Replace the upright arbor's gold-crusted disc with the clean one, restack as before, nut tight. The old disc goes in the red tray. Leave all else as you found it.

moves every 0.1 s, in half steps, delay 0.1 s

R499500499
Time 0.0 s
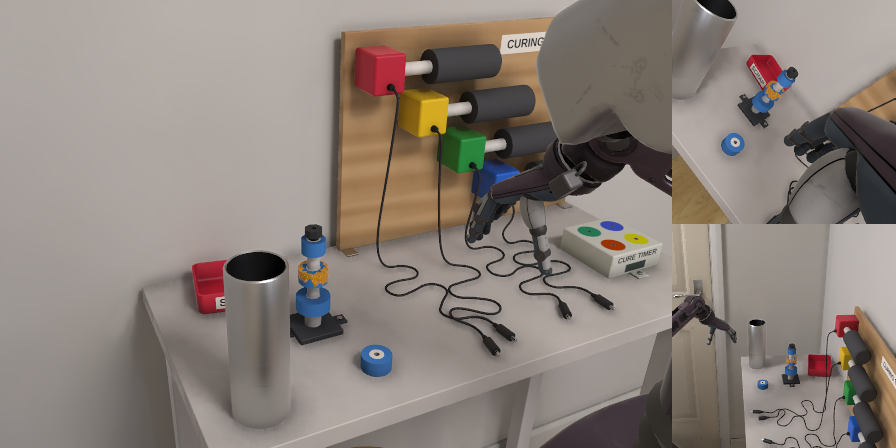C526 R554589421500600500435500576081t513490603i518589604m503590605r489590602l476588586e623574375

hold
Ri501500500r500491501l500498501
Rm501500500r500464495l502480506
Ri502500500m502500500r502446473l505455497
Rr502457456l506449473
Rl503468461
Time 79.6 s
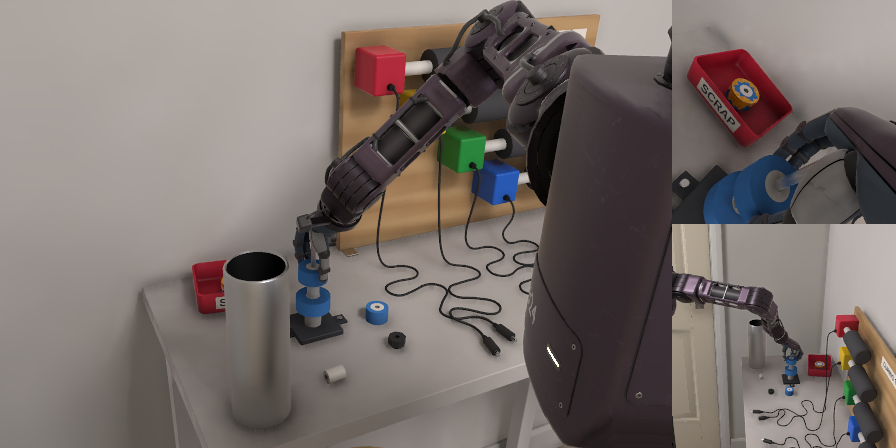C526 R495629478500600500450500587044t513510605i520567605m505566606r491536547l482535543e557539463

R500484497t500495500i500506500m500507500
R500464497t500496500r500498505l501498504
R500440497t500497500r500499503l500499503
R499422496t500506500i500494500m500495500r500498507l501498506
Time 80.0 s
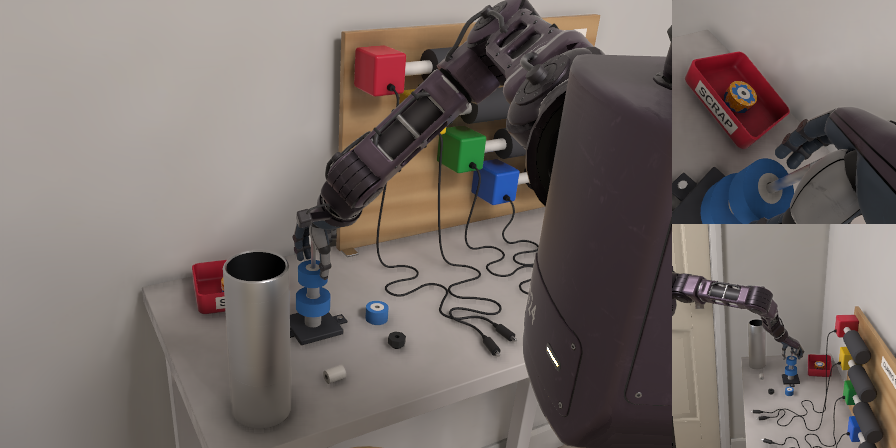C526 R496624478500600500450500587056t513505605i520573605m505573606r491535550l482534545e559535462

R497420497t500501500i500499500m500497500r500499505
R498430494t500506500i500497500m500497499r500500503l501500502e530474495
R502448485497500505500t500503500i500496500m500495500r500500501l500500501e532480493
R507464472492500512500m500495500
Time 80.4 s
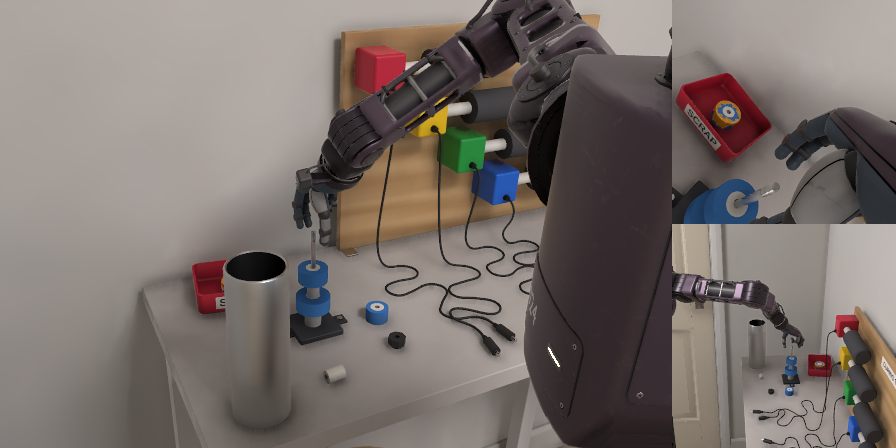C526 R495610477499600500450500587049t513509605i520570605m505570605r492534555l482533550e566529461

R515476457487498522500t500504500i500495500m500495500
R520478445484498530500i500495500m500496500
R524484436481500533500t499504500
R524490436480500531500t500501500i500499500m500499500
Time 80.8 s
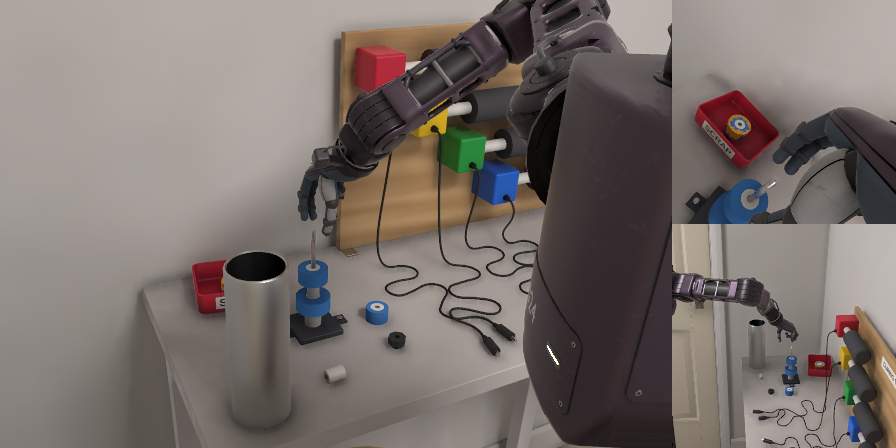C526 R497605470486599493450499586039t513513605i520565606m505564605r492534555l482532550e572525459

R519502443481500530500t500509498i500495499m500495499r500500499l500501499
R517512447484498527500t500502500i500500499m501500500r500501500l500501500
R516522449483498526500i500501500m500501500
R517528450484500525500r500500501
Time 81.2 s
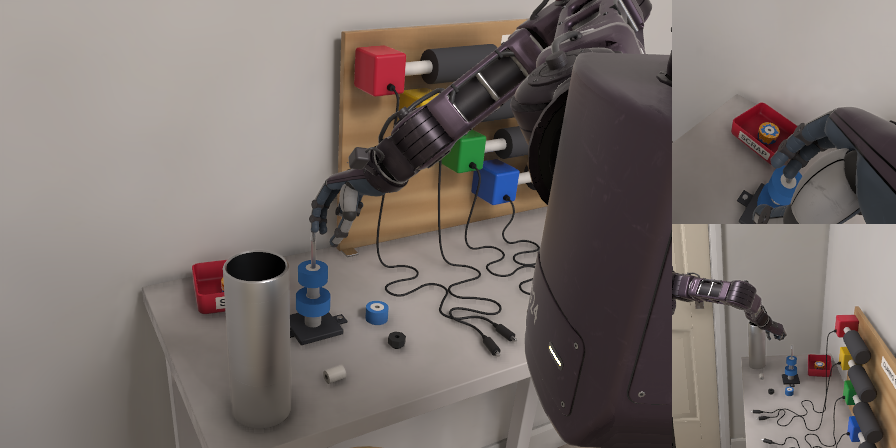C526 R502605457463591479449499586031t513518604i520561605m506561605r492534555l482533550e584527456

R515530454486500523500t500499500
R512530457487500522500
R509524468491498516500
R506518476492498509500
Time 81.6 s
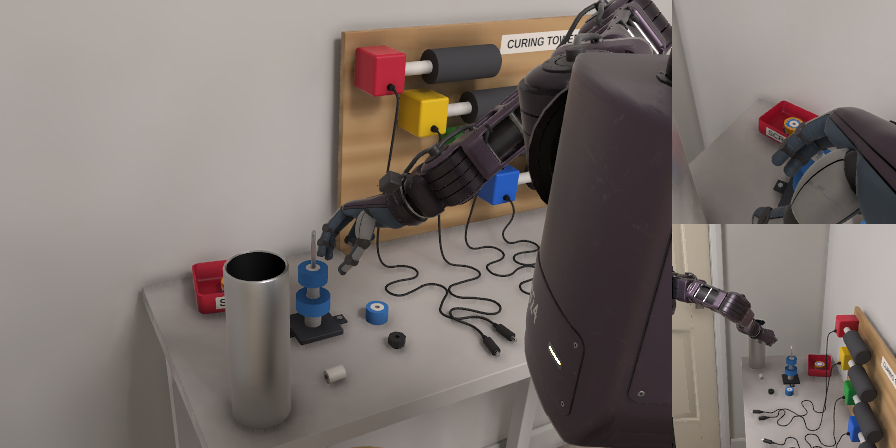C526 R504611448449581471450499586034t513516605i520563605m505563605r492534556l482533550e591537453

R502510487
hold
hold
hold
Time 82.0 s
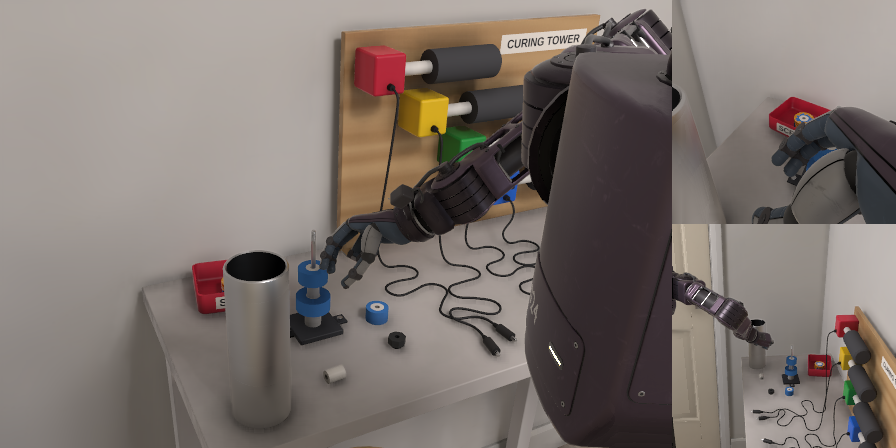C526 R505612446447579468449500586035t513516605i520563605m505563605r492534556l482533550e592539452

R499502499
R499512499e503518497
R497528497e503534497
R497542497e501546499
R499552499e499552501
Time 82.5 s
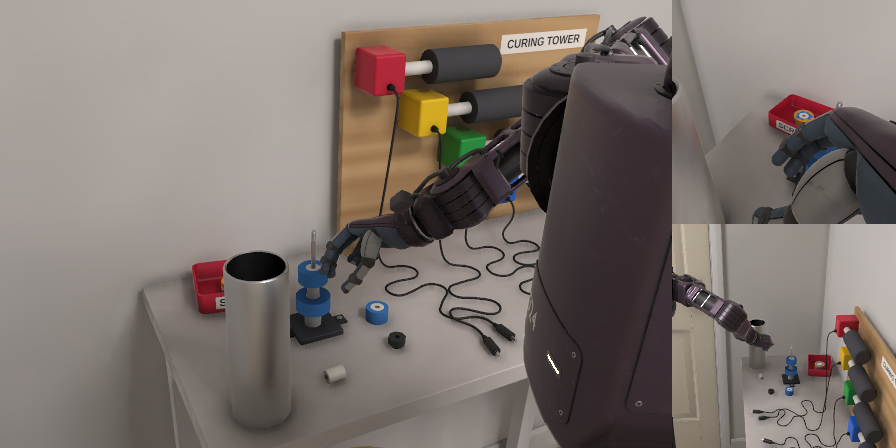C526 R505615446447579468449500586035t513516605i520563605m505563605r492534556l482533550e593542452

R499556499e499554501
R499552499e500552500
R499548499e500550500
R499546499e500548500
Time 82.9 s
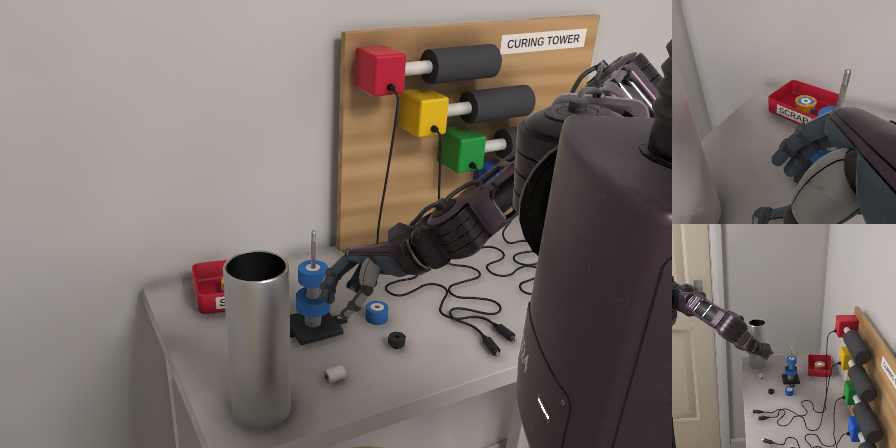C526 R505626446447579468449500586035t513516605i520563605m505563605r492534556l482533550e593553452

R497546497e499546501
R497548497e499548501
R499548499e500548500
R499546499e501548499
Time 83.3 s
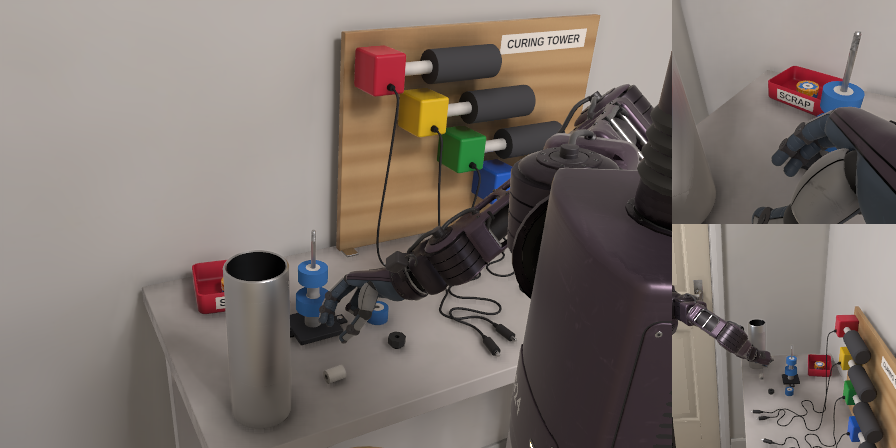C526 R505636446447579468449500586035t513516605i520563605m505563605r492534556l482533550e592563452

R500542497e501544499
R500530497e501534499
R499514499e501518499
Re501506499
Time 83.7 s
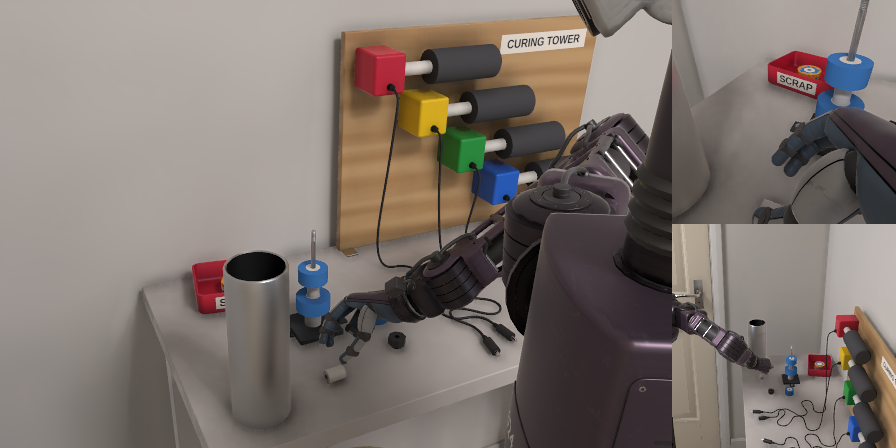C526 R505645446447579469449500586035t513516605i520563605m505563605r492534556l482533550e593572452

hold
hold
hold
R501516499501502501500
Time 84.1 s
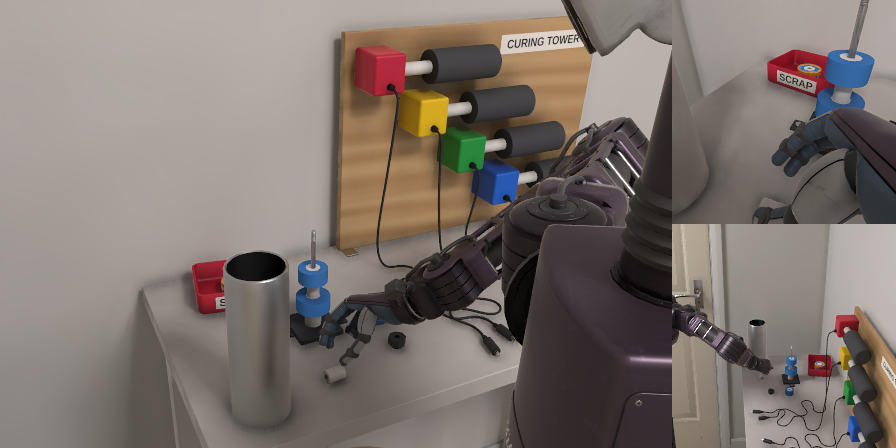C526 R505645446447579469449500586035t513516605i520563605m505563605r492534556l482533550e593572452

R503532500t500501500
R503536500t500506499i500497499m500498499r500500499l501500499
R500534500t500501500i500499500m501500500l501499500
R499530499t500505499i500497500m500497500
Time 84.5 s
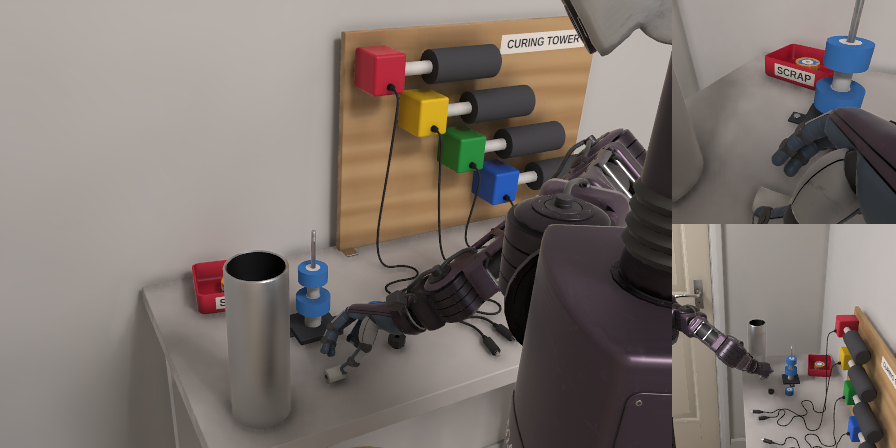C526 R506649446446579469450499586033t513518604i520563605m505563605r492534556l482533550e593576452

R499524499t500498501i500500501m500499501r500500501e490514504
R499514499t500498500
hold
Rt500499500
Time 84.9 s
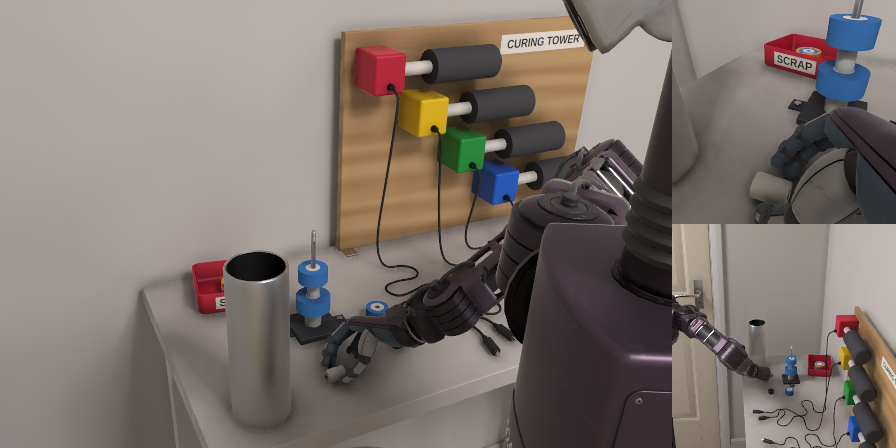C526 R506654446446579469450499586030t513518605i520561606m505561605r492534556l482532550e592580452

Rt500505500i500493500m500495500
Rt500505500
Rt500505500i500493500m500495500
Rt500504500i500493499m500495500
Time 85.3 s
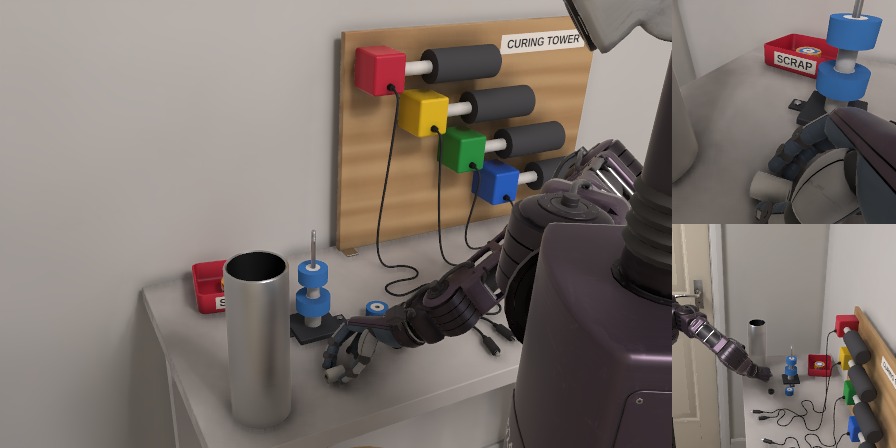C526 R506654446446579469450499586021t513522604i520555606m506557605r492534556l482532550e592580452

Rt500504500i500493499m500495500
Rt500504500i500494500m500494500
Rt500499500i499500500m499494500
Rt500502499i499498499m499499499
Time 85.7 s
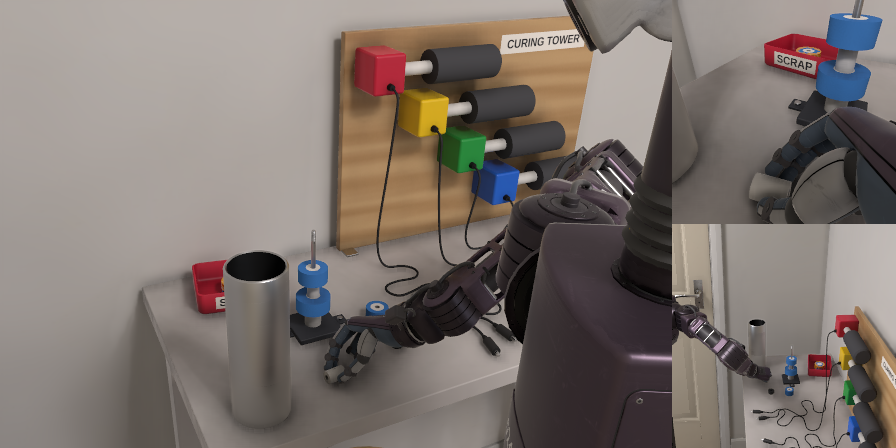C526 R506654446446579469450499586015t513524605i521550606m506553606r492534556l482532550e592580452

Rt501508498i499496498m499497498r500500499l500501499
Rt501515496i499493498m500496498r500500497l500500498
R499502499t501517495i499492497m500494497
Rr500500497l501500498
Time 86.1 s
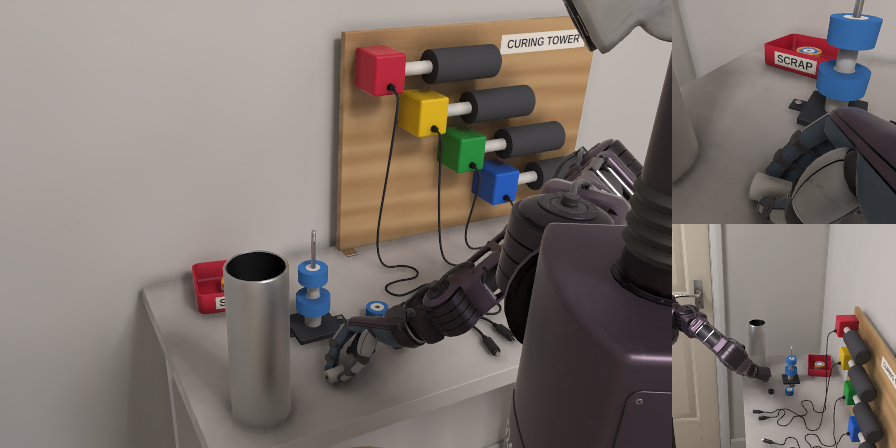C526 R506654446446579469450499586013t513525604i520550605m506552605r492534554l482533549e592580452

Rm499493497l501500498
Rt501514496r500500498
Rr500500498l500500498
hold
R499498499r500500498l500500498
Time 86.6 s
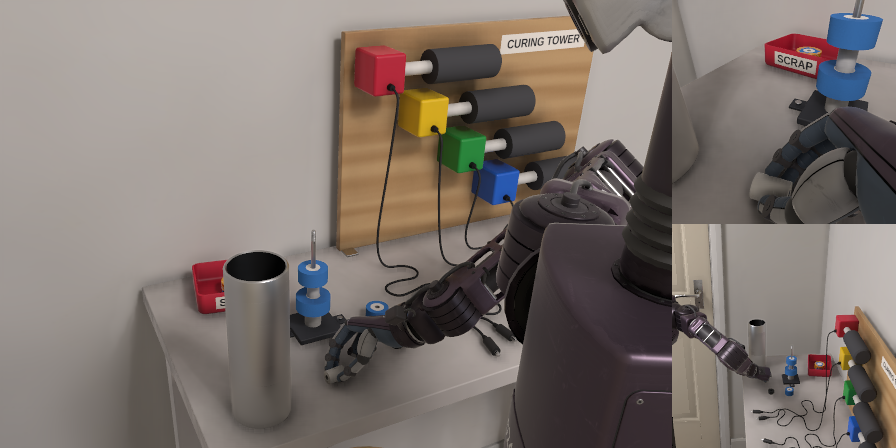C526 R506654446446579469450499586013t513525604i520549605m505552605r492533551l483533546e592580452

R499488499e500488500
R499472499t500512496i499494498m500495498r500501498l500501498e500472500
R497458497t500510497i499495499m500496499e500458500
R499446496e500448500
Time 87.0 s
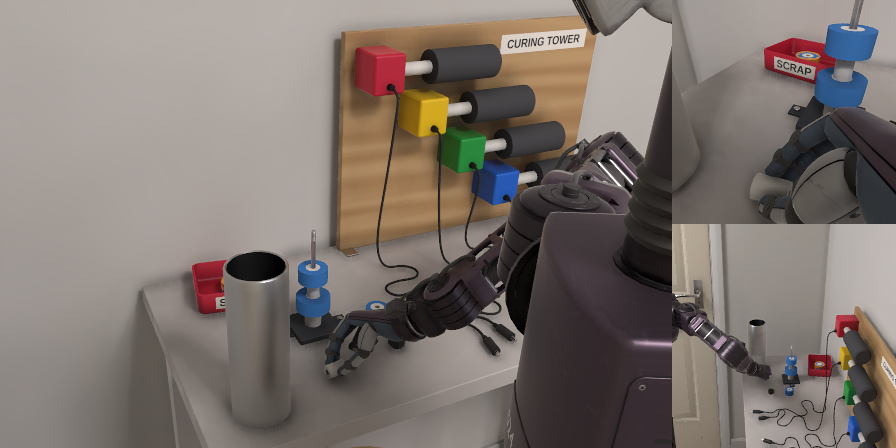C526 R506651446446579469450499586013t513525604i520550605m505552605r492534549l482533544e592577452

R497440497r500501499l500501499e503444500
R499450499i499494498m500495498e501454499
R499458499e500458500
R499460499e500458500
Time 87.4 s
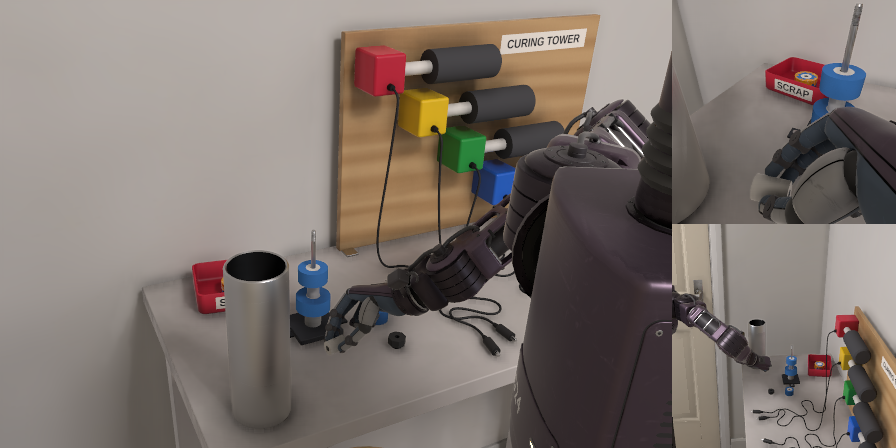C526 R506639446446579469450499586013t512525604i520550606m505552606r492535548l482535543e592564452

R499454499r499501499l500501500e500454500
R499452499e501454499
R499452499e500452500
R497452497e500454500
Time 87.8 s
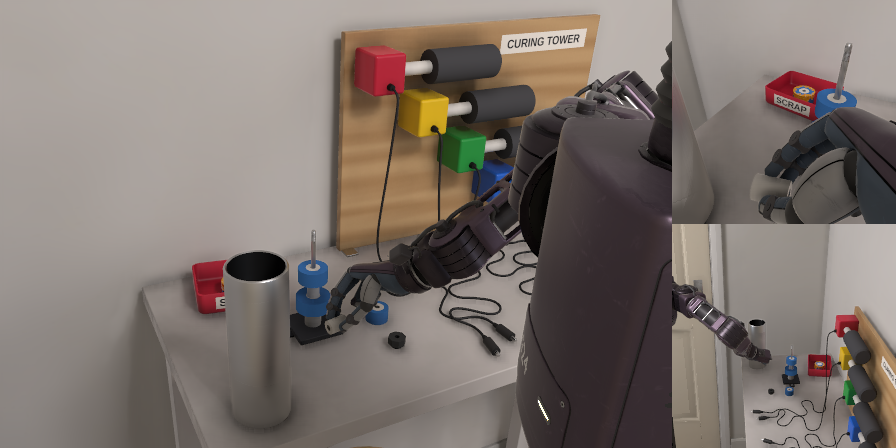C526 R506629446446579469450499586013t512525604i520550605m505552605r491536547l482535543e592555452

R497456497e500456500
R497466497e497464500
R499478499
hold
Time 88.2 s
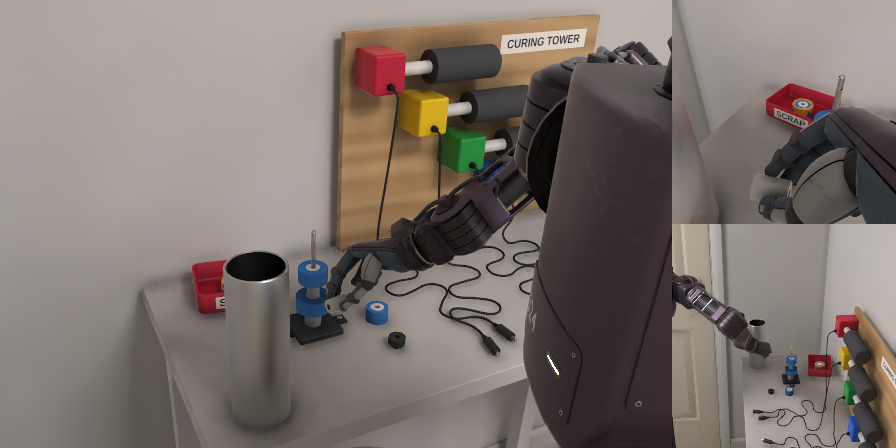C526 R506622446446579469450499586013t512525604i520550605m505552605r491536547l482535543e592549452

hold
hold
hold
R497494500503496495500
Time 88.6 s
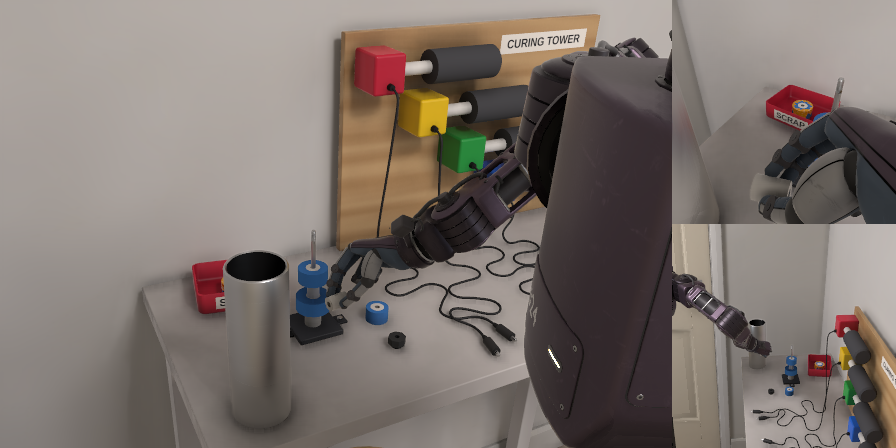C526 R506622446446579469450499586013t512525604i520550605m505552605r491536547l482535543e592547452

R496488504506492489500
R491478508512484481500
R489472512518478476500
R486466515526470469500
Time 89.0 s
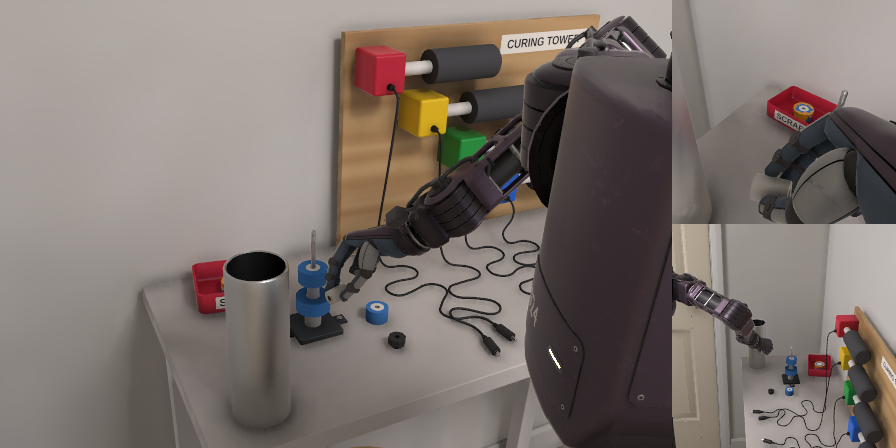C526 R505619448456585471443499582013t512525604i520550605m505552605r491536547l482535543e588542455

R485462516530468465500
R482462516535466464500
R483462517539464465500
R485466519540464470500
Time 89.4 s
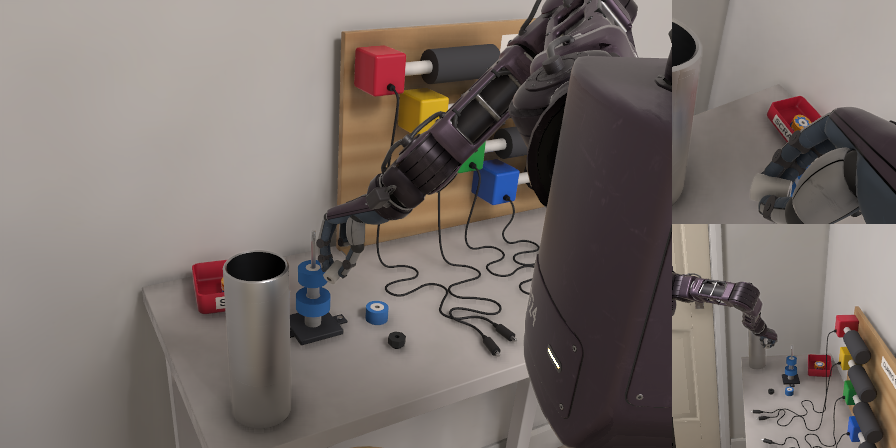C526 R504612452484597484426499567013t512525604i520550605m505552605r491536547l482535543e578527458

R486472520541466474500
R484478525541468477500
R483482529542470478500
R481486536544470483500
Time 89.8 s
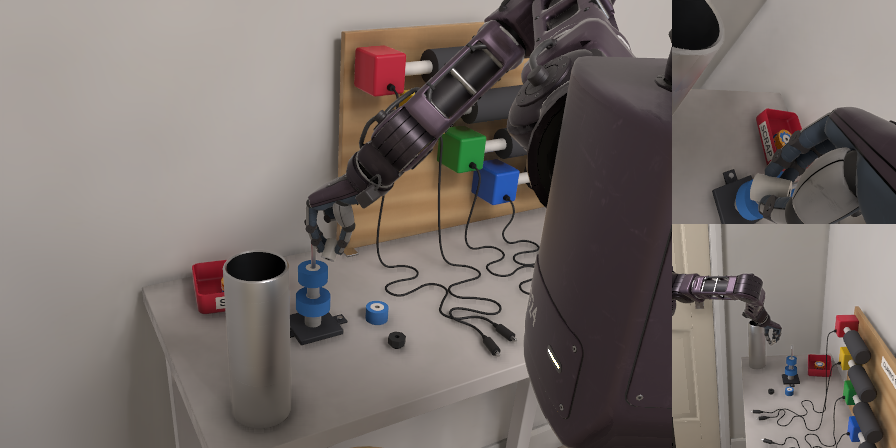C526 R501607458503599511412498547013t512525604i520550605m505552605r491536547l482535543e571522459

R479488540546470483500
R479488546549468486500
R480490544546470489500t500511497i498493498m500494497
R482492540546472491500t500512496i498493497m500493496
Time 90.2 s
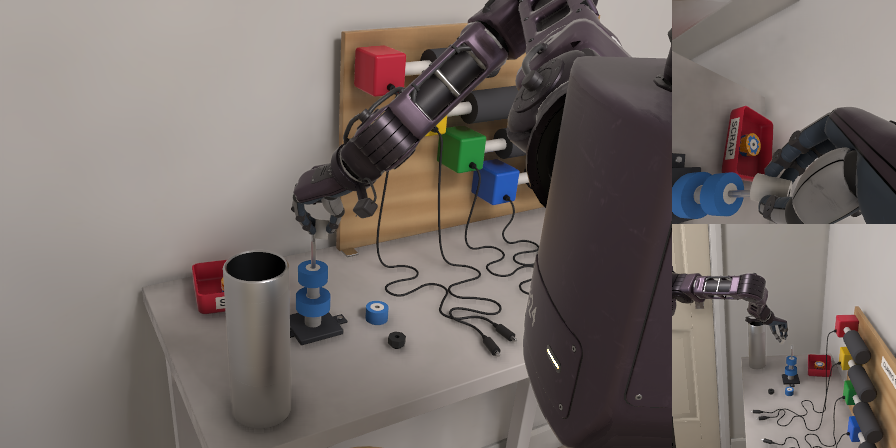C526 R498605468508590543403496526013t512525604i520550605m505552605r491536547l482536543e567523460

R485494535543476494500t500514496i498492497m500492497
R489496526537480496500t500512497i499493498m500494498
R493500517531484499500t501510497i500495498m500496498
R497506505524490500500
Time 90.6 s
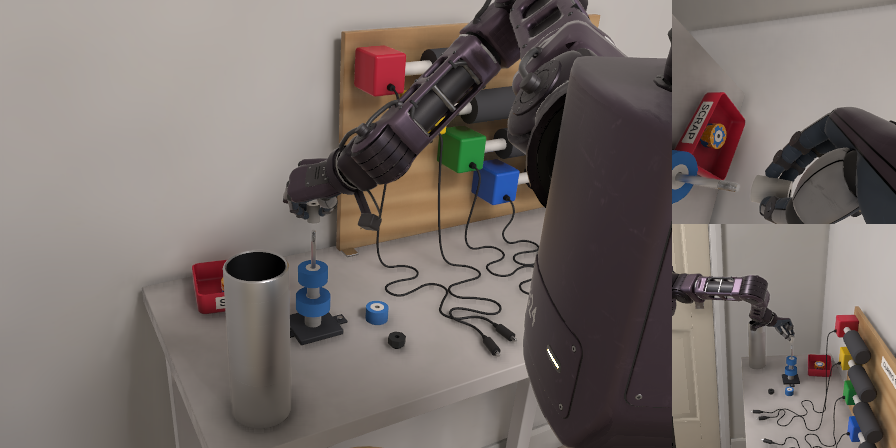C526 R495603476503574568400496509013t511525604i520549605m506552605r491536547l482536543e564525461

R499508499518494500500i499495498
R499506496m499495498
hold
hold
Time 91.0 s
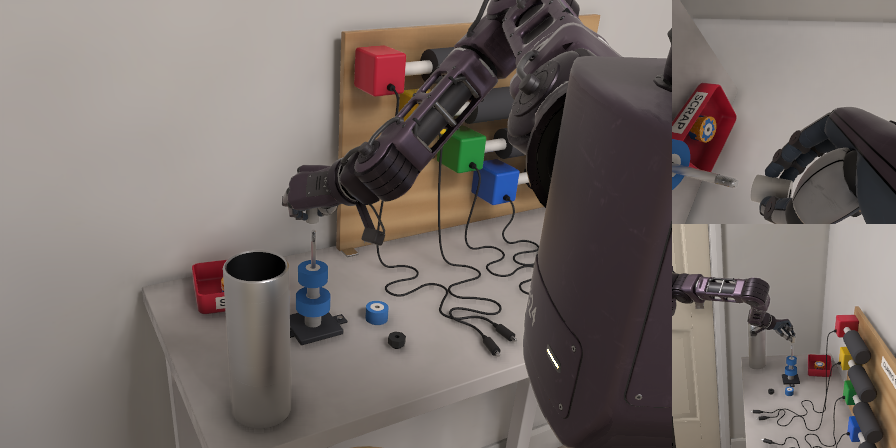C526 R494604476500566575400495504013t511525604i520549605m505552605r491536547l482536543e562528461

hold
hold
R500504500497500503500
R500508500497500505500
R501512499495500507500
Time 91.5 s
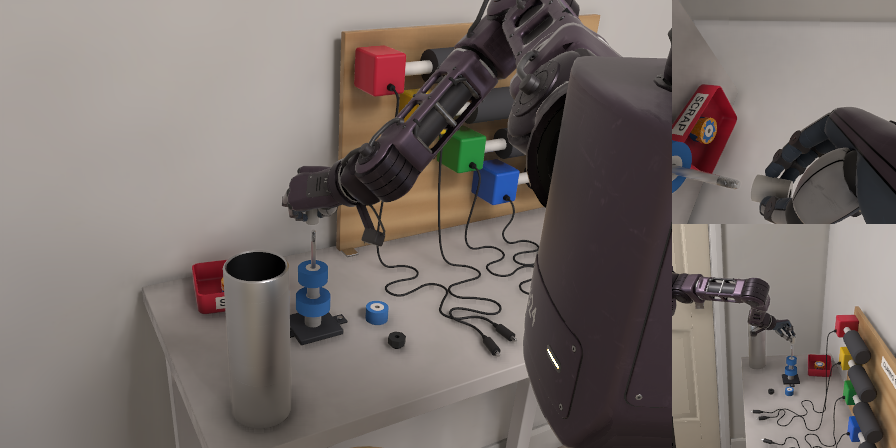C526 R494605476499567574400494504013t511525604i520549605m505552605r491536547l482535543e562528462

R501514499496500504500
R501514499497500503500
R500512497
R500510497
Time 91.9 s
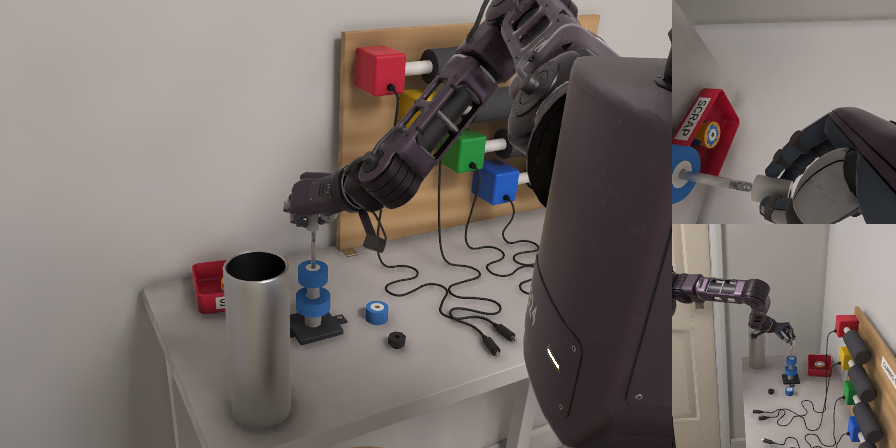C526 R495608476497569572401491505013t511525604i520549605m505552605r491536547l482535543e562530462

R499510499
R499512499t503510498i499494498m500494498
R499512499t504511497m500493497
Rt506513497i499493498m500491497
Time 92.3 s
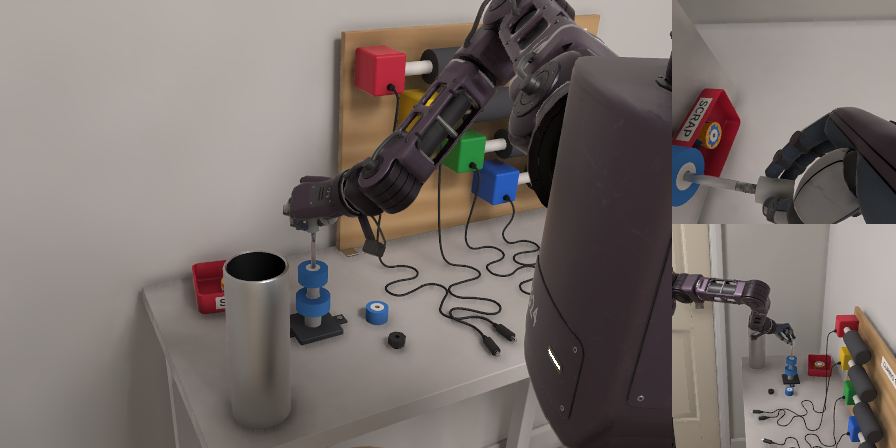C526 R494609476497568573401490505013t509526604i520549605m505553605r491536547l482535543e561531462

R500510497m500491496
hold
Rt508513497m500490496
Rt508513496
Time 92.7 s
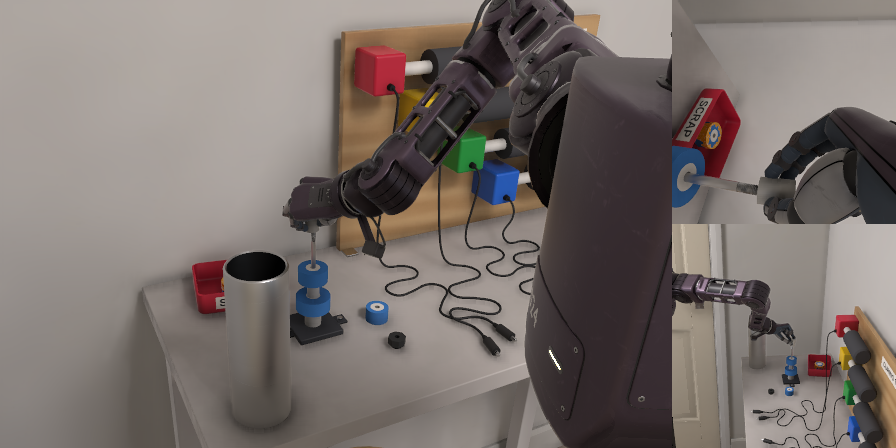C526 R494609476497568573401490505012t509526604i520548605m506553605r491536547l482536543e561531462

R501506499
R501500499
R501494499
R500490497
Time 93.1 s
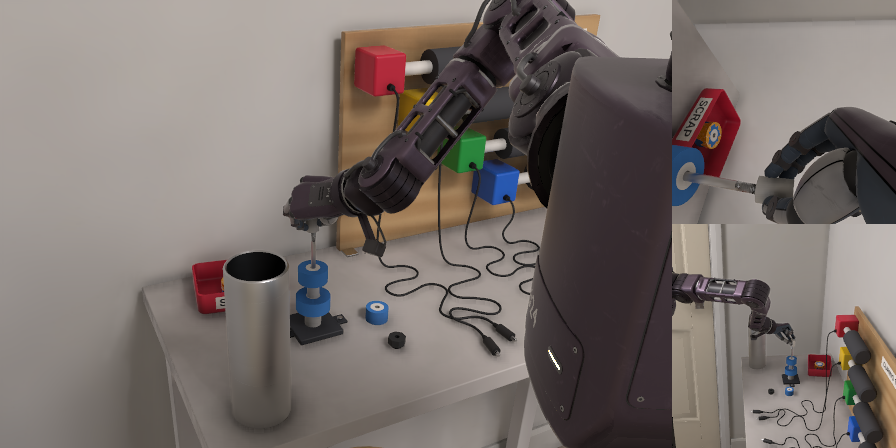C526 R495609476497569573401491505012t511526604i520548605m506553605r491536547l482536543e561531462

R499490499
Rt503512497m499494497
Rt501510497i498494497m499496498
hold
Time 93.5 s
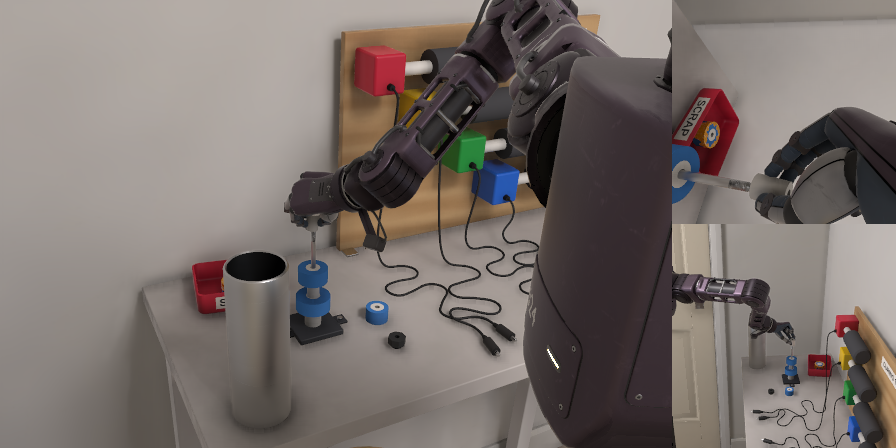C526 R495607477497569572401491505012t515525604i520549606m506551605r491536547l482536543e562529462

R500498497t500510498i499494498
R500498497m500497499
R502494493500500497500
R503490492502500496500t499510497
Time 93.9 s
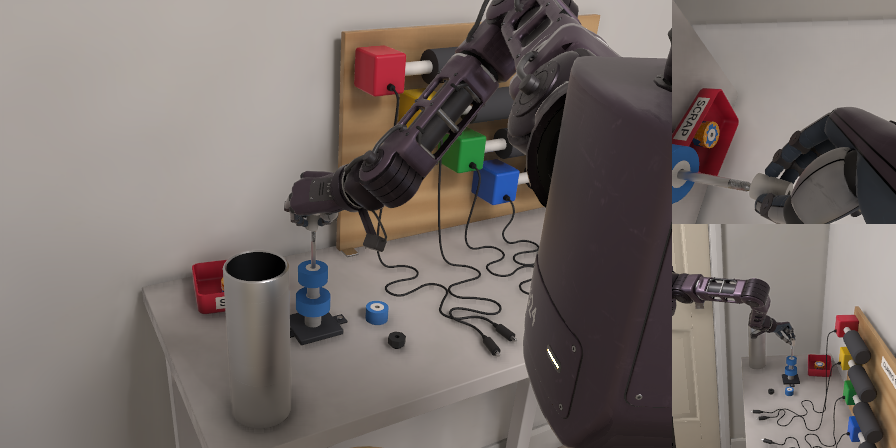C526 R495607476497569572401491505013t515525605i520549605m505551605r491536547l482535543e562529462

R506488486502500493500
R511490479
R523504463498500494500
R536518447493500495500
